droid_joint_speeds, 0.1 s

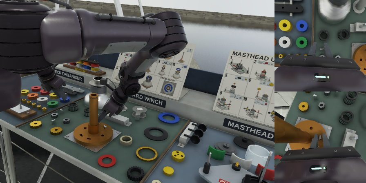R joints 93 29 -126 84 -33 35 -139, 483 -52 47, -23 54 -81, 92 39 0, 15. L joints 96 50 -119 117 -51 -32 -34, 498 181 81, 48 -3 -88, -6 -100 0, 25. Torso joints 799. Base. Camera -148 -561 501, 82 44 -37, 50 -86 8

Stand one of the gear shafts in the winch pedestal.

[0.05, -0.12, 0.13, -0.36, -0.10, 0.06, 0.26, 0.78, -0.36, -0.54, 0.15, -0.18, -0.66, -0.44, 1.53, 0.78, 0.000, 0.000, 0.000, 0.00]
